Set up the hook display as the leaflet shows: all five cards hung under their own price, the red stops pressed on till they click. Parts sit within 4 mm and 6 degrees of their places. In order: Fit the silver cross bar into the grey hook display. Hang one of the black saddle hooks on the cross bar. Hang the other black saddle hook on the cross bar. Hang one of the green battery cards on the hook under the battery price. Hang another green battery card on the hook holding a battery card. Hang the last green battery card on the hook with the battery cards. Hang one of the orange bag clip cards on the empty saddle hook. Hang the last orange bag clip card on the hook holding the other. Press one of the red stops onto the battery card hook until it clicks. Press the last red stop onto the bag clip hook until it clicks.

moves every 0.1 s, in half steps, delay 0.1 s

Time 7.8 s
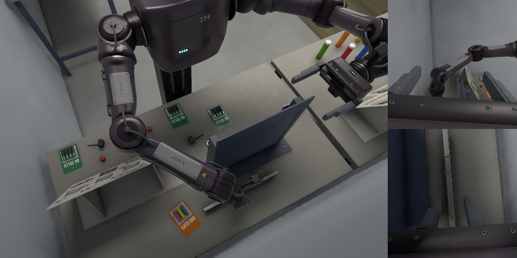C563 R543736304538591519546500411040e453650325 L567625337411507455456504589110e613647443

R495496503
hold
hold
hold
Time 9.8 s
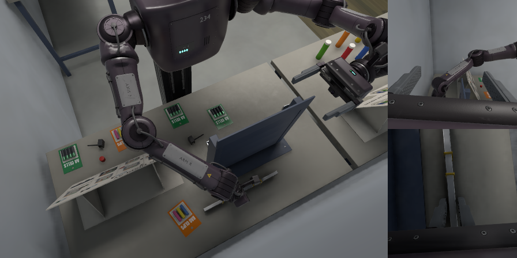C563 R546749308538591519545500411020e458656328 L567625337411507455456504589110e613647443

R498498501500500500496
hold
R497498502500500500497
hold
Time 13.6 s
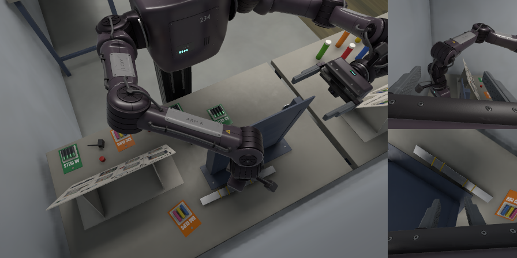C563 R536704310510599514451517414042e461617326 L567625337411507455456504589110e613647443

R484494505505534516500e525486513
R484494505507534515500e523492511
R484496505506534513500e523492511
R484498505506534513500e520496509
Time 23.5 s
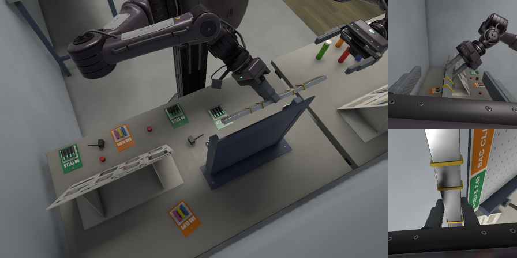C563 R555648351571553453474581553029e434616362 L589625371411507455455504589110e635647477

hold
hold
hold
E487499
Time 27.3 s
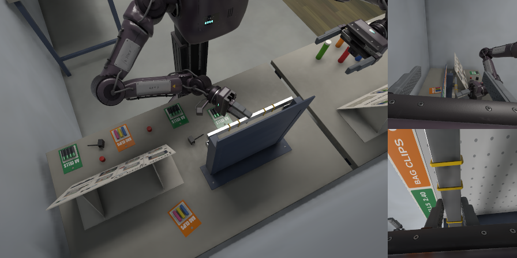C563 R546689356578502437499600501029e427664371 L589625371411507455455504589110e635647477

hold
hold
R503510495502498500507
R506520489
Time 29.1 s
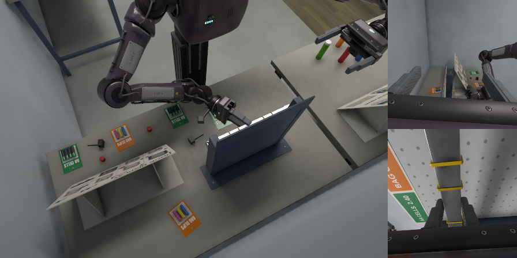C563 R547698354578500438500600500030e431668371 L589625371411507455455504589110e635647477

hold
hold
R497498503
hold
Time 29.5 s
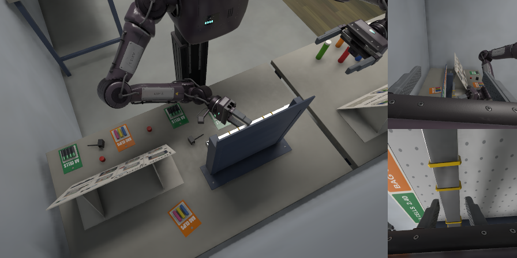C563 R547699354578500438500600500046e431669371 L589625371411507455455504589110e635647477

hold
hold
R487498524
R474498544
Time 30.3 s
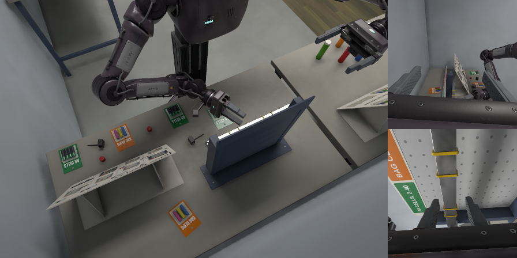C563 R542700362580506441492600499046e426667373 L589625371411507455455504589110e635647477

R474530505497484532500
R472532504497484532500e464446505
R472532504497484532500
R472532504497484532500
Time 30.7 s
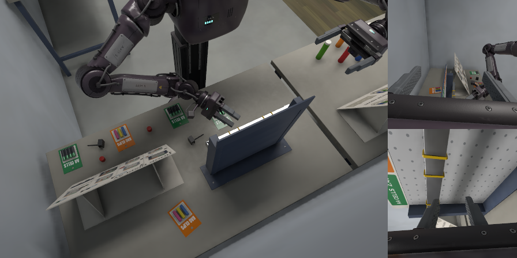C563 R537707363583524450469595495046e416656374 L588625371411507455455504589110e635647477

R469532504497484532500
R469530504495484532500
R469530504495484532500
R467530503497484532500
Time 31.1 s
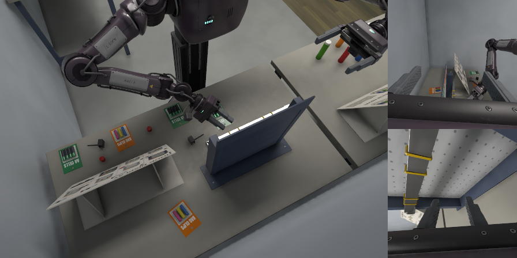C563 R530714364580543459448584487046e409647378 L588625371411507455455504589110e635647477

R466528505497486532500
R464528505497486532500
R464528505497484532500
R462528504497484534500
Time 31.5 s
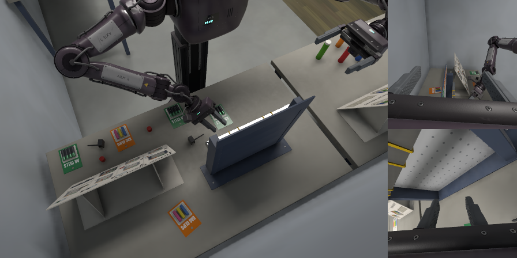C563 R522722364570563467429567477046e405641382 L588625371411507455455504589110e635647477

R460526504497484534500
R460524504497484532500
R458524503497484532500
R458524503497484532500
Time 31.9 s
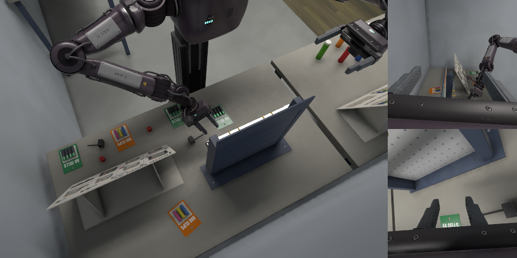C563 R513728365556579474418547466046e405639381 L588625371411507455455504589110e635647477

R456522503497484532500
R456520503497484532500e523490476
R456520503497484534500
R454518503497486534500
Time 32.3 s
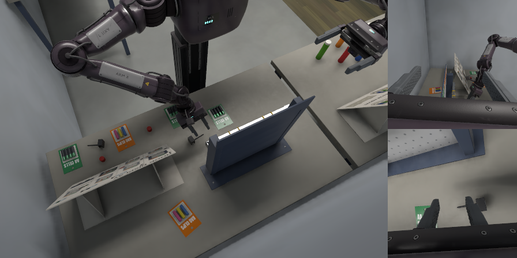C563 R505732365541588477415528456046e407638379 L588625371411507455455504589110e635647477

R456516503498486530500
R459514501498486528500
R467512503499488524500
R479506502499492516500
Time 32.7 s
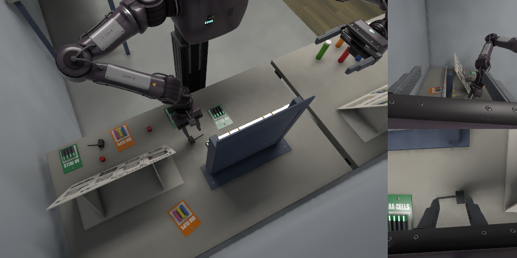C563 R496736365521595479416507446046e412638374 L588625371411507455455504589110e635647477

R489502502
R496500501500500502500
hold
hold
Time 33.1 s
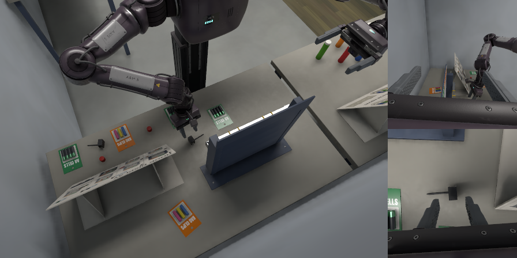C563 R493737365515597479417500444046e414638372 L589625371411507455455504589110e635647477

hold
hold
R500500502
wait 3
R500518498
R503538495500500500497
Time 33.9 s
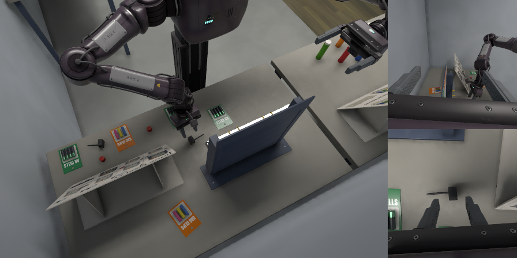C563 R493738365515597479417500444046e415638371 L588625371411507455455504589110e635647477

R506542493
R506536493
R503530495498500500497
R501524496
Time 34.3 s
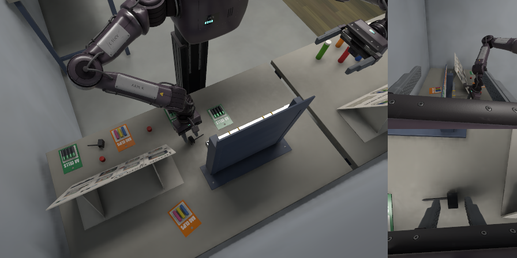C563 R494746363514597479417500444039e418641369 L589625371411507455455504589110e635647477

R500514498500500500497
hold
R500498502500500500497
hold
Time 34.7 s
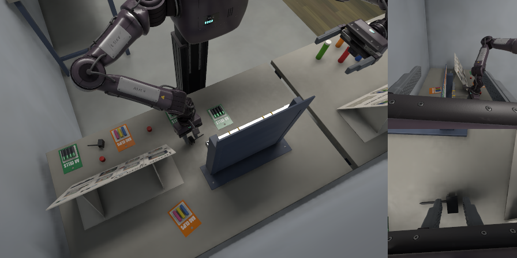C563 R495749363514597479417500444034e420642369 L588625371411507455455504589110e635647477

R498498502500500500497
R498500502
R500500502500500500497
hold
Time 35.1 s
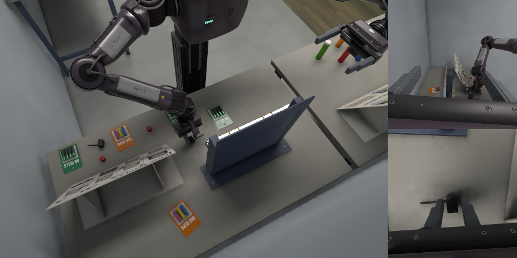C563 R495749363514597479417500444028e420642368 L588625371411507455455504589110e635647477

R498498502498500500497
hold
R500500502500500500497
hold
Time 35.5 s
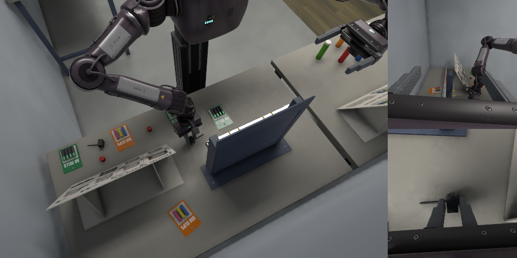C563 R495749363514597478417499444022e420642369 L588625371411507455455504589110e635647477

R500498502500500500497
R498498502
R498498500500500500497
hold
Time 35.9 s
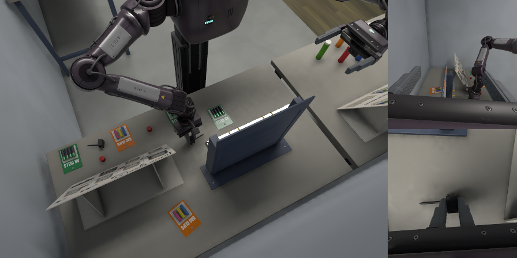C563 R495749363514597478417499444019e420642369 L589625371411507455455504589110e635647477

hold
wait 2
R502472502
R507444504500494498500e496474501
R528430502500482498500
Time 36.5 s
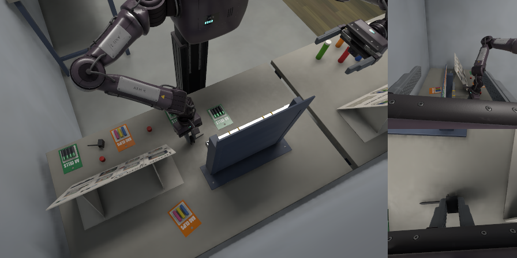C563 R495745363515597479418500443019e418640369 L588625371411507455455504589110e635647477

R546428504500470500500
R556426504500466500500
R558426504498464500500
R558424506498464500500
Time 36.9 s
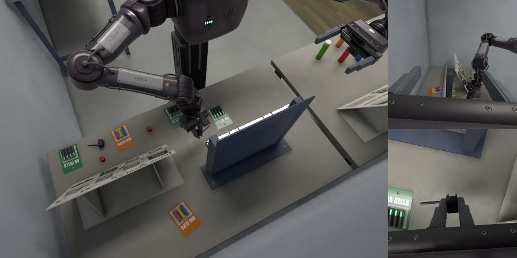C563 R504731363519596482430500429019e422635366 L588625371411507455455504589110e635647477

R556424506498464500500
R556422506498464498500
R558422506498464498500e538460486
R558424506498464500500e546458485
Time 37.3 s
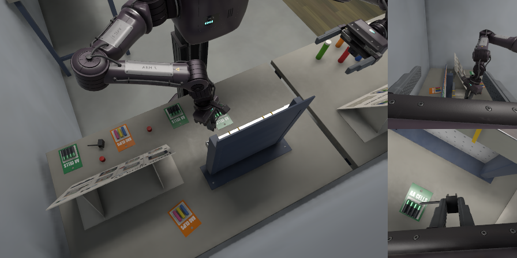C563 R517714364524596486453500412019e429629363 L589625371411507455455504589110e635647477

R558428506498466500500e548462488
R558430508498466500500
R560432507496464499500
R558440506496464499500
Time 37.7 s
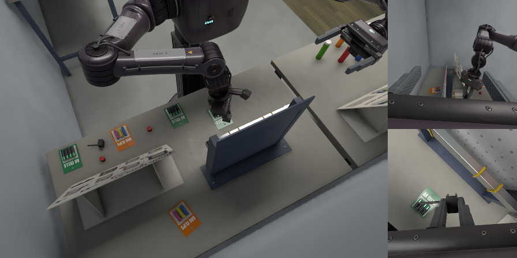C563 R532696365528596493481498402019e442618360 L589625371411507455455504589110e635647477

R556450508496464499500
R558458508496464499500
R558466508496466499500
R556476506496466499500
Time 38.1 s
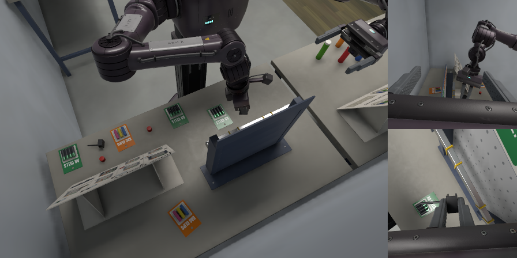C563 R543687366529596497506495400019e450614359 L589625371411507455455504589110e635647477

R554488503494464501500
R555496499494466501500
R551502499494470501500e558488506
R540506496494476499500
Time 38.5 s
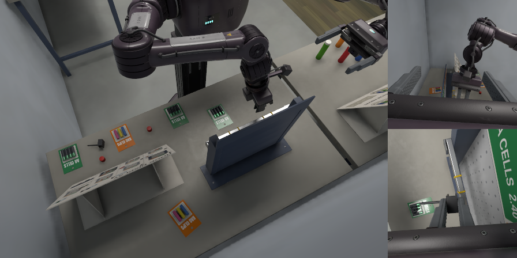C563 R557683367528596501532492406019e463610359 L589625371411507455455504589110e635647477

R526504495496484499500
R511502498498492500500
hold
hold
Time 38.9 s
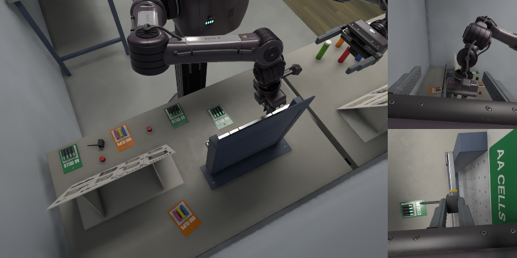C563 R564685366528596502545489411019e470609360 L589625371411507455455504589110e635647477

hold
hold
hold
R496498501
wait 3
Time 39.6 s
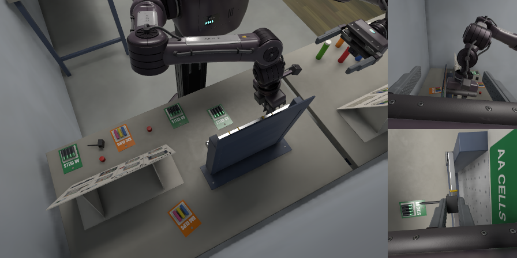C563 R563685366528596502545489411019e470609360 L589625371411507455455504589110e635647477

R497510495
R500522492
R499526494
R498522498
R498518500
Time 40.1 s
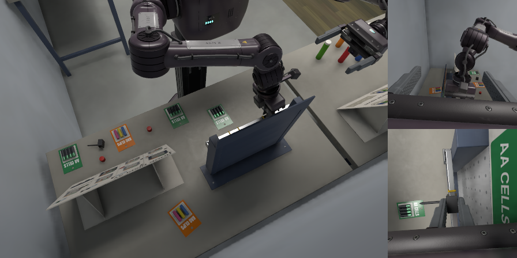C563 R564689364528596502545489411019e471611359 L589625371411507455455504589110e635647477

R498518502
R498518502
R496520499
R498518498
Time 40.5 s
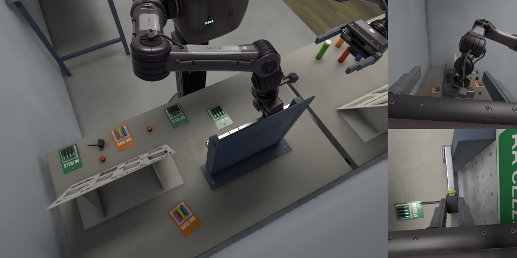C563 R564693364528596502545489411019e471613359 L589625371411507455455504589110e635647477

R498516498
hold
hold
R498500500498500500496
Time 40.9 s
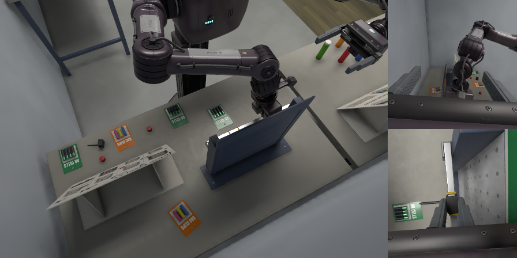C563 R564696364528596502545489411019e472615358 L589625371411507455455504589110e635647477

R498500500498500500508
hold
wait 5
R498500500500500500516
hold
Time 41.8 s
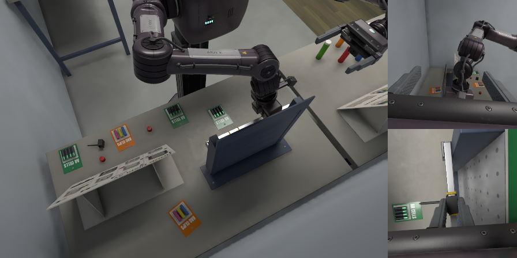C563 R564696364528596502545489411025e472615358 L589625371411507455455504589110e635647477

hold
hold
R496498501
hold
hold
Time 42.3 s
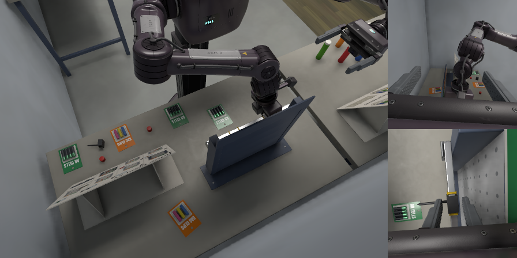C563 R564697364528596502545489411035e472615358 L589625371411507455455504589110e635647477

hold
R494474507 L493502503508496500472
R488450510500502500512 L487506505518490502500
R458450505500510498500 L482508508524486503500
R427464499502520498500 L479510510530484504500
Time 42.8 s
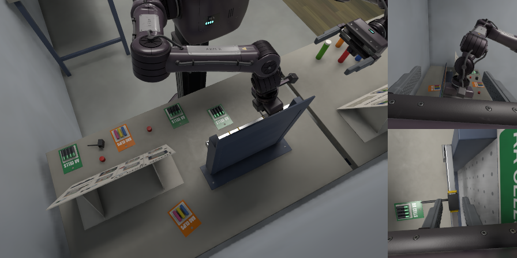C563 R563691364528596502544489411035e470613359 L588626371413510453452498588104e635648478

R406480492504528499500 L478512508532482505500
R395492486504530499500e405502506 L480516508532482505500
R395502486504532501500e404510510 L481516510532482505500
R397510486506534501500e407520515 L481516512530482504500
